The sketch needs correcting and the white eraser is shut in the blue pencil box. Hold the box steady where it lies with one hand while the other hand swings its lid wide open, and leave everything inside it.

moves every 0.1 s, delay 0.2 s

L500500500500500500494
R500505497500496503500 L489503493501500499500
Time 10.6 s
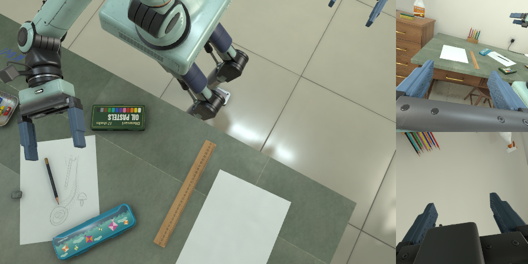C572 R434686300521512403594472517094e476635383 L595719400449509415414494551094e578662477

R500512493501490507500 L471508481502501498500
R499519489501484511500 L454512469503501497500
R498522487502482513500 L447514464503501497500
R497522487502481513500 L447514464503501496500
R497521487501481513500 L448514465504501496500
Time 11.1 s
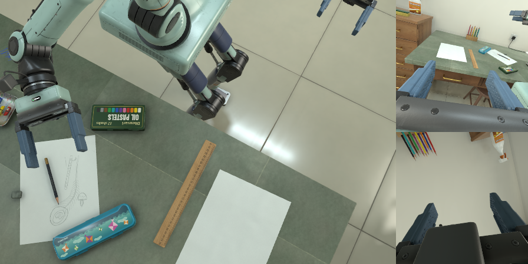C572 R433692297534516407593482532094e469638374 L582722391448513415414495551088e576659475

R497521487501481513500 L448513464504501496500
R497521487501481513500 L448513463504501497500
R497521487502482513500 L448513463503501497500
R497521488502482513500 L449513463503501497500
R496521487501482513500 L449512463504501496500
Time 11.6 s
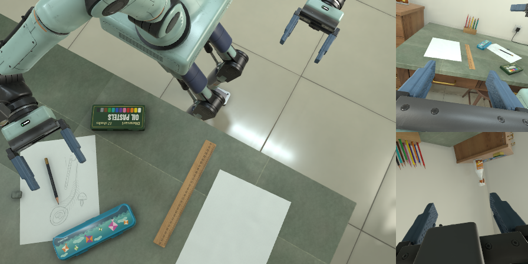C572 R432701291555527421582499557094e459645361 L559728374448520417415497553088e574658467

R495521487501481513500 L449512463504501496500
R494521487501481513500 L448512463504501496500
R494521488501482514500 L449513463503501497500
R494522488501482514500 L449513464503501497500
R494522488502482513500 L449513464503500497500
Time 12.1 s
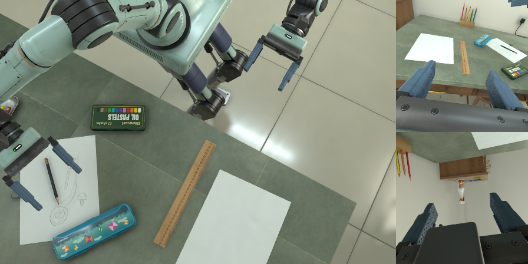C572 R430710286569541440561513578094e451654350 L536734357448527419416499554088e573661453

R494522488502481513500 L449512464504500496500
R494522489502482513500 L448512463504501496500
R494522489501482513500 L448513464503501496500
R494522489501482513500 L448514464503501497500
R494522489501481513500 L448514465503500497500
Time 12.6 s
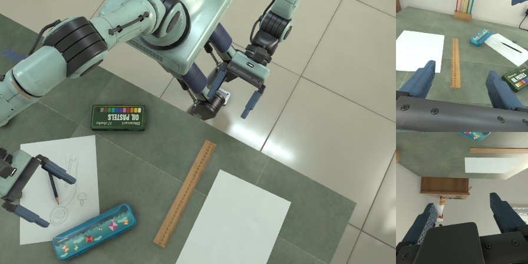C572 R427720281572557462533520592094e445665342 L513740341448534422417500555088e565665434

R493523489502481514500 L448514465503500496500
R493523490502482514500 L448514466503500496500
R494523490501482513500 L448515466503501496500
R495524490501482513500 L448515468504501497500
R496524491501481513500 L447516469504501497500
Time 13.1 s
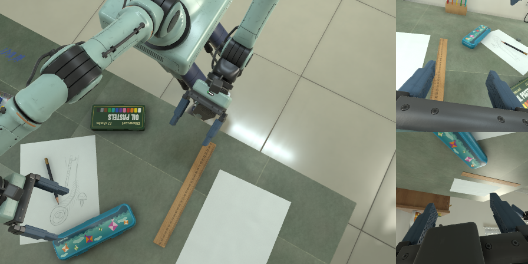C572 R424730276567573484500521598094e440678335 L490746325449541424417502556088e547669415

R496525492502482513500 L446517470503500497500
R497525494501482513500 L445519472503500496500e442518477
R499526496501482513500 L447519476503500496500e441518482
R502525498501481513500 L451518480503501497500e444518487
R503520500501485511500 L464514487
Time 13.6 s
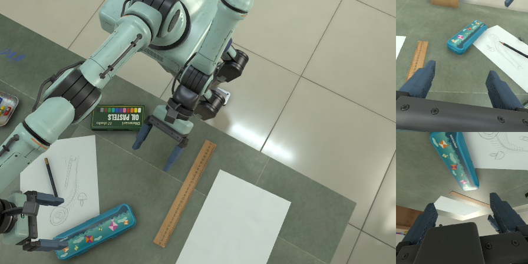C572 R423741273553585503469517594094e438691330 L465754312450548427418503558088e523677404

L481507493501500499500
L495502498
hold
hold
R501504499
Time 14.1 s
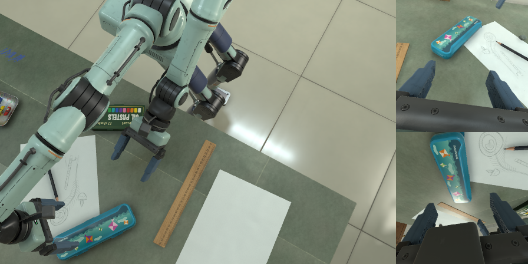C572 R424746273544589510455512589094e441693328 L456758309451550429419504558088e512680402

R509520498
R519540497
R525552498
R525552499
R520542501
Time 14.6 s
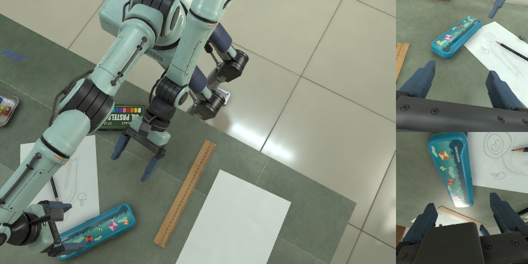C572 R429757272544589510455512589094e446693326 L456758309451550428419504558088e512680402

R515531501
R508517501
hold
hold
hold
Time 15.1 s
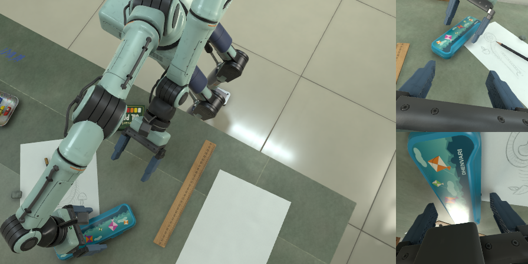C572 R435770272544589510455512589094e451694324 L456758309451550428419504558088e512680402

R500500500
hold
R500501500500500500460
R500501500500500500460
R500500501500499500460
R501498502500497500490
R503496506501493500490
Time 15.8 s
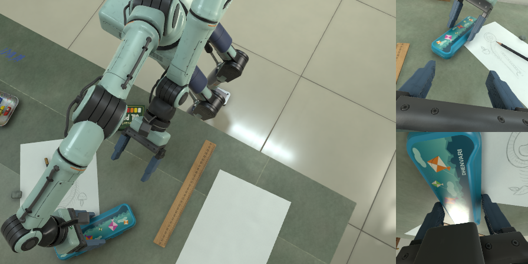C572 R435770272544589510455512589067e451694324 L456758309451550428419504558088e512680402

R506496510500487500490
R508497513500482500500 L500500500
R509498515500480500500
R508499515501480500500
R508500514500480500500
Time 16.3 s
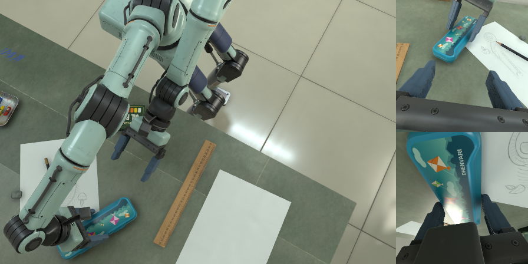C572 R437769276541589517441512580067e453692324 L456758309451550428419504558088e512680402

R507503512500483500500
R505504509500488500500
R503504505500494500500
R501502502500497500500
hold
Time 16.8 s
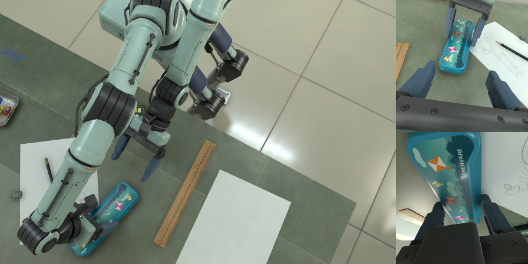C572 R440770281536589527423512563067e457690324 L456758309451550428419504558088e512680402

hold
R500501500500500500527
hold
hold
hold
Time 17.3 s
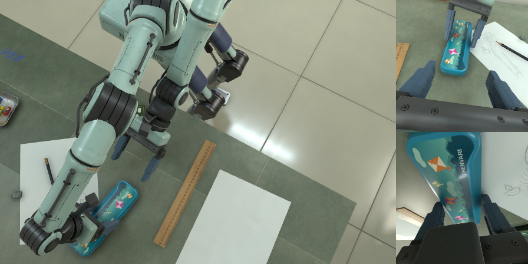C572 R440771282535589527422512561092e457690324 L456758309451550428419504558088e512680402

R500499500500500499500
R499496500495500494500
R499492500491500488500
R498489501487501484500
R499488501486500482500 L499501498
R498488501485500482500 L498509486500503500500
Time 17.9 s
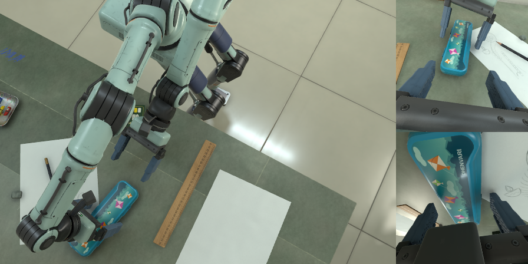C572 R440769282543588522423523560094e453688326 L456758309451550428419504558088e512680402

R498489501486500482500 L495518471500505500500
R497491501486500483500 L488526460500505500500
R497492501486500483500 L479527457
R496493502486500482500 L475523462499500500500
R496494503486500482500 L478519468
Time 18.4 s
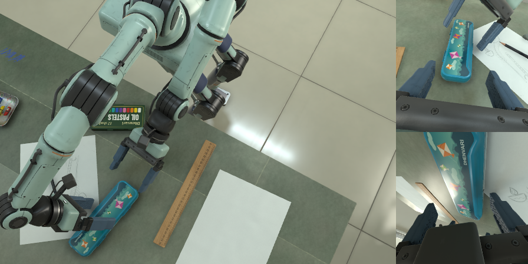C572 R439764282566575503434555551094e444686329 L453764299447550431422504562088e518702395

R496495503486500482500 L487516479
R496495503487500483500 L495516488
R497497502491500488500 L499511496
L499505499
hold
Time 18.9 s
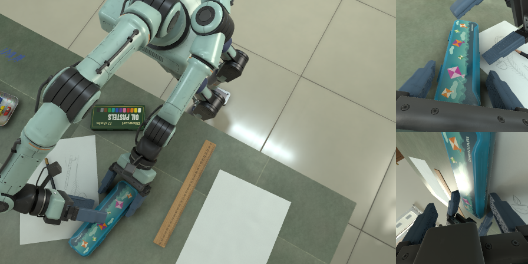C572 R437762283583554490453580537094e435691332 L446771289448550431421504562088e508724395

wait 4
R500501500
hold
hold
hold
R499503499 L499503499500500499460
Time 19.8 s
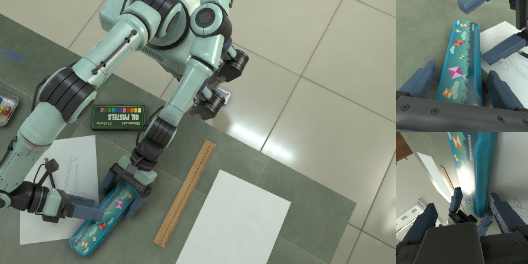C572 R437762284585552489455582535094e435691332 L446772289447549431421503562088e509725395

R499504499 L499502499500500498460
R500504499 L499504499500500498460
R501503499 L501507499500499498490
R503503498 L498512501500500499490
R505503496 L497515502500500499490
R506503494 L495517504
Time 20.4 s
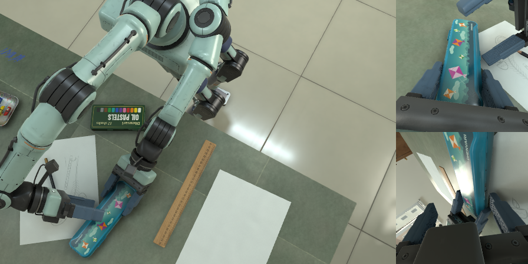C572 R437762283585552489455582535094e434692332 L446772289447549431421503562067e508725395

R507502493 L493519505
R506500494
R505497495
R505494495
R505491495
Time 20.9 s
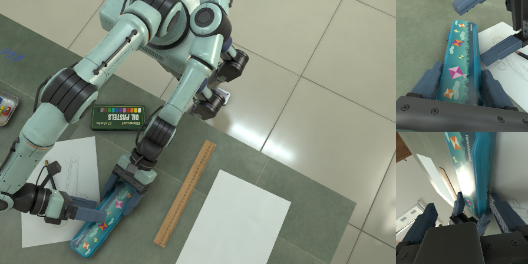C572 R439762282584553489454581536094e435691332 L446772288448548429420503561067e508725395

R505488495 L492520506
R505489495
R503495497
R501499498
hold
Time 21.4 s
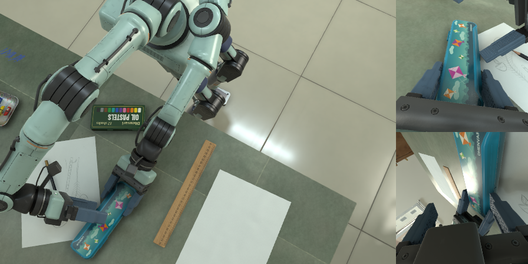C572 R440759281584553489454581536094e436689332 L446772288448548429420502560067e508725395

hold
hold
hold
hold
hold
R498501498
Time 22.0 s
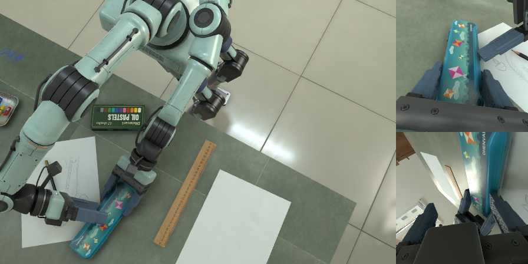C572 R440758281585552489455582535094e436689332 L446772288448547429420502560067e508726395

hold
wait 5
Re499500500 Le497511502
hold
R497502501e499500500 L494514505501501496515e500509501
R492503506e499501500 L498504503500500496500
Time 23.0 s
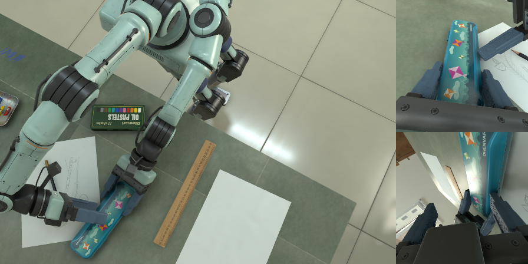C572 R440758281585552489455582535094e436689332 L446772288448547429420502561067e508726395

R490506510 L496498501500499494500
R493510512 L494497499498497493500
R498511509 L493497498497497493500
L497497496
R501504501
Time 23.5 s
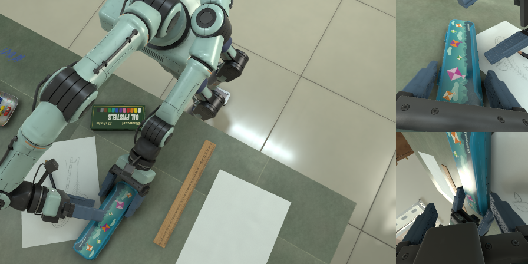C572 R437761284585552489455582535094e435690332 L445771288453550427419508558082e506723395

hold
hold
hold
hold
hold
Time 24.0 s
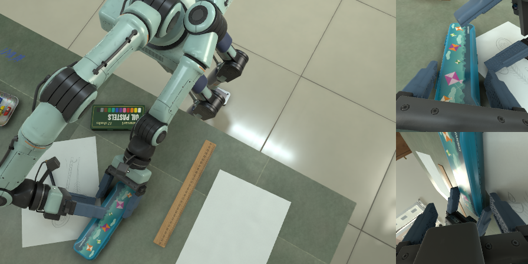C572 R438762285585552489455582535094e435690332 L445770287455550426419511557082e505723395

Le502503501
hold
Le503506501
L500500500500499500500
L502500499500496500500e502500500
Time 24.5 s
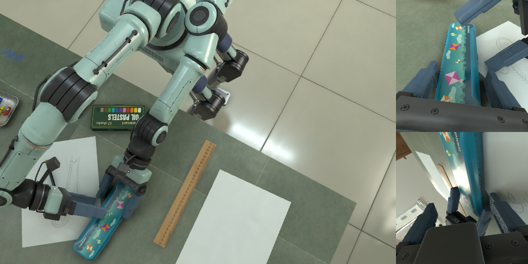C572 R438762285585552489455582535094e435690332 L445770287455550426419511557082e506724395

L503500499500495500500e500495499
L502500499499496500500e501496500
hold
L499500500500499500500
L500500500
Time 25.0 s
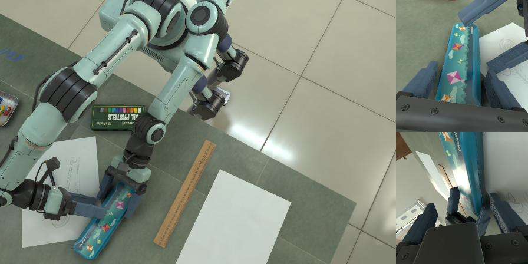C572 R438762285585552489455582535094e435690332 L446770287458549424416511553082e506723395

hold
hold
L500500500500500500460
L500500500500500500460
L500500500500500500460
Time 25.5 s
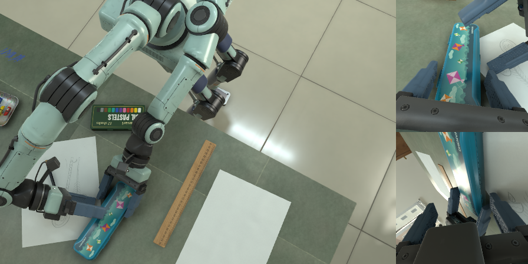C572 R438762285585552489455582535094e435690332 L446770287459550424416511552068e506723395

L500500500500500500490
L500500500500500500490
L500500500500500500490
R500501500 L499501500500501500500
L499501501500506500500
R501501499 L499501502500511500500
R502501499 L499505503500510500500
R503501497 L499510503501506499500
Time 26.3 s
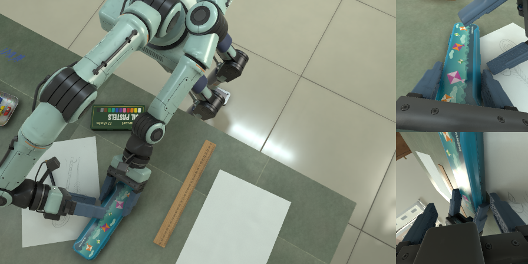C572 R438762285585552489455582535094e435690332 L445770287456550425417511555066e507725395

R506501495 L496516505502502498500
R508501493 L494522508503502497500
R507501494 L493524509504502497500
R505501495
R504501496
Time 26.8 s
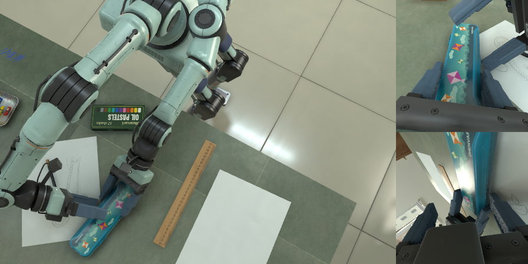C572 R439762284584553489454581536094e436690332 L445770287451549428421511561066e506727395

hold
hold
R507501493 L491525511505502496500
R509500491 L489525512
R510497491 L489526512506503496500
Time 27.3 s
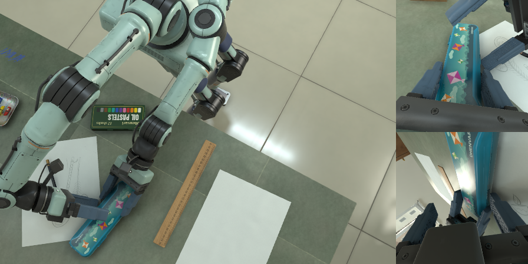C572 R440762284584554489453581536094e437690331 L445770287451548427421511561066e506727395

R510494491
R509491492 L488525513
R509488493
R509485494
R509485494
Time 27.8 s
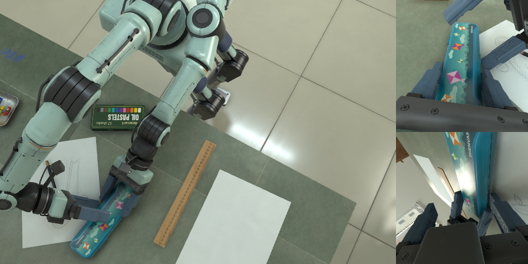C572 R440761283583555489452579538094e438689331 L445771287453549427420512559067e505727395

hold
L488525514505504498490
R503497496 L488525514505504498490
L488525514505504498490
hold
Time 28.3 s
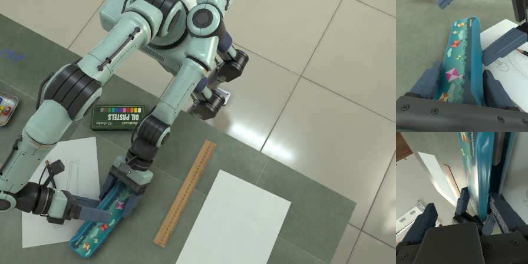C572 R441758282584554489453580536094e438687332 L445771287453550427421512560070e505727395

hold
hold
R503499496500500499494 L493516509504503500509
R503500496502500502500 L498509505502502501500
R502501496505500507500 L500505502501501501500
R503501495508500511500 L502502500
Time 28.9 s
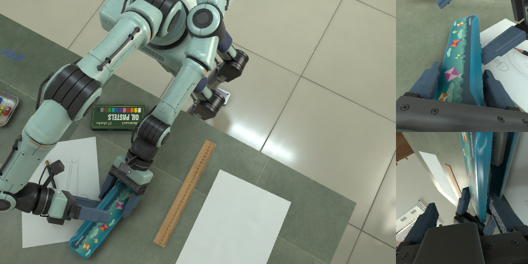C572 R442758282584553489453581536088e439687332 L445771287452550428422512561071e506727395

R504501494511500514500
R505501494512500514500
R503501496508500510500
hold
hold
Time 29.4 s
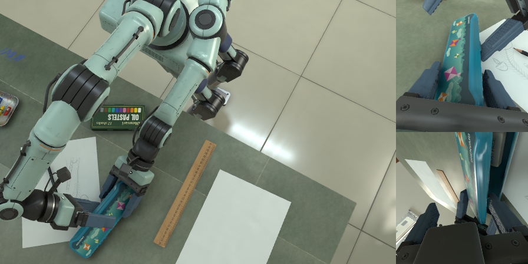C572 R444758280573568498440565547088e445683330 L446771287451550428422511561072e507727395

R500500500500500500500
hold
R501500499501500501500 L499502501500500500522
R501502498503500506500 L499501501
R502505497506499511500 L500499501500500501500
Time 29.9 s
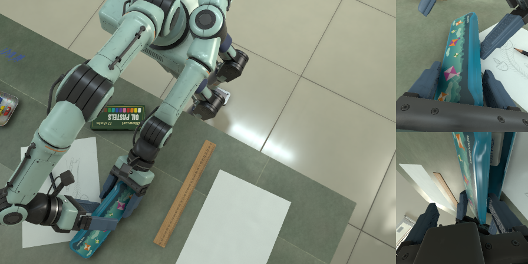C572 R444759279571570499439563548088e446683330 L446771287451550428422511561077e507727395

R503506496508500515500 L502499507502499502500
R503505496508501517500 L508498512503498504500
R503502496505503517500 L514496517503496504500
R503501497503503515500 L517496520503496503500
R502500497502503513500 L516496521502494501500
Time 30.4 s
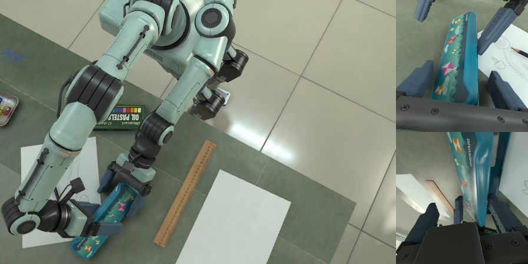C572 R445760278555583506428544554088e453680329 L448770290451549428420506559094e515722394

R502501497502502512500 L516494519501490500500
R502500497501502511500 L517490514499486499500
R502500497500501508500 L519489509498484497500
R501500498500501505500 L518493504497484496500
R500501499501500503500 L516498500497485496500
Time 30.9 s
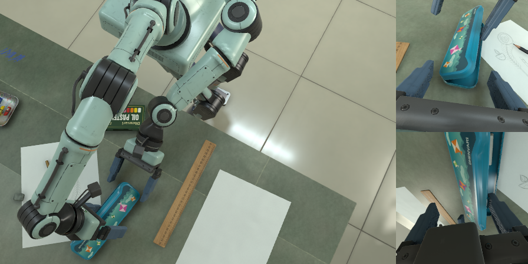C572 R446760277540592506424529557088e460675330 L456767298463550422412507546094e529719395

R500500499501500502500 L511503498498489497500
R501499498501500502500 L506507499499494498500
R503496497502500503500 L502508500
R506493495502500503500
R507492495502500503500
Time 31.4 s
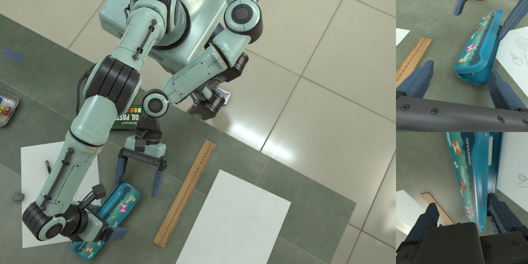C572 R447760276536593508423525558088e461675330 L460767298477549416406512532094e529722395

R505495496
R502498498501500501500
hold
R500500500
hold
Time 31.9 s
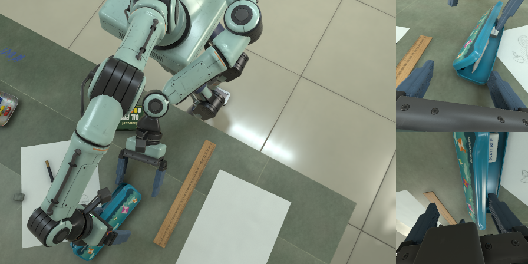C572 R448758274533594510422522559088e463675329 L460768298477549416406512532094e529722395

hold
hold
R501499501
hold
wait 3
L500495500
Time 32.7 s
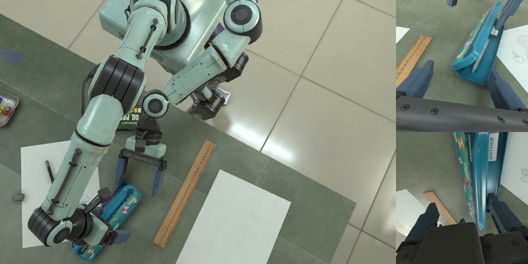C572 R449758275533594510422522559088e463674330 L460768298477549416406512533094e529722395

L500491500
L503491497
L505497494
L505505493
L503510496
L500510499
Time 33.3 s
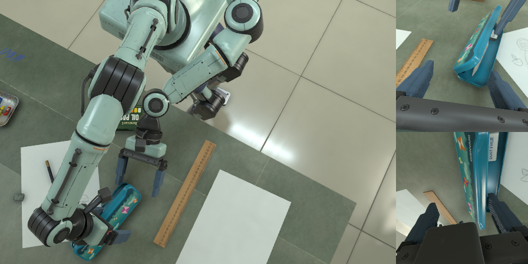C572 R449758275533594510422522559088e463674330 L461766297477549416406512532094e529720395

hold
hold
hold
R500501500500500500460
R500500500500500500460
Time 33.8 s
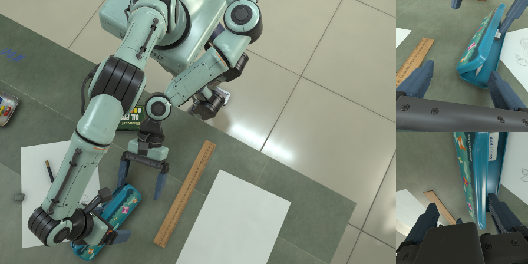C572 R449757275533594510422522559088e463674330 L462768296476549416406511533094e529722395

R500500500500500500460
R500500499500500500477
hold
hold
R503502497503500503500
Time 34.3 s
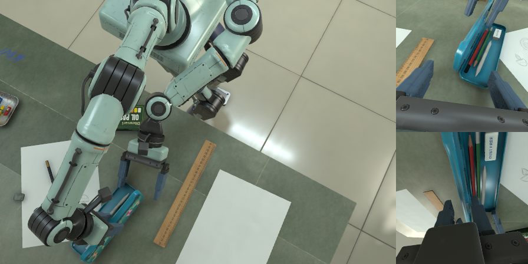C572 R449757275533594510422522559032e463674330 L462768296476549416406511533094e529722395

R508505493507501509500
R514508489511501514500
R517510487512501516500
R516511488511500515500
R514513489509500512500
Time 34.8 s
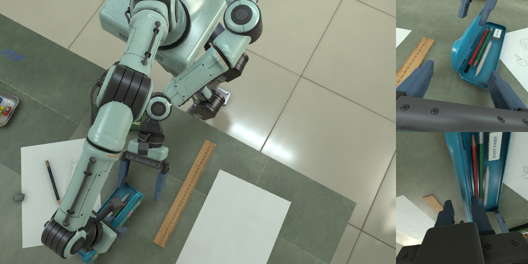C572 R453759272520596519421505561032e468680326 L462768296476549416406511533094e529722395

R512515491506500508500
R510514492
R507504494500500500500
R503486496498500497500
R500477499497500496500
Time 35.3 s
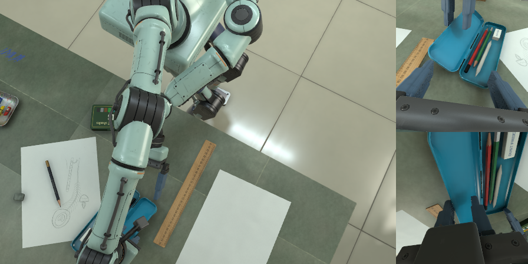C572 R458765268509596528421490560032e472691322 L462768296476549416406511533094e529722395

R499482500
hold
hold
hold
R486497511501500498480 L507492510
R472494522502500496500 L514480519
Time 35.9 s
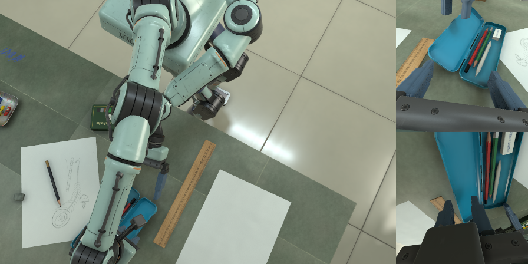C572 R458759267512596525421494561032e471687323 L462768296476549416406511533094e529722395

R459498532503500495500 L524470527501503500500
R459506533503500494500 L531469530501508501500
R462518531503500494500 L538474530502511502500
R466525527503500494500 L542478529502513503500
R474529521503500496500 L543480529503513504500
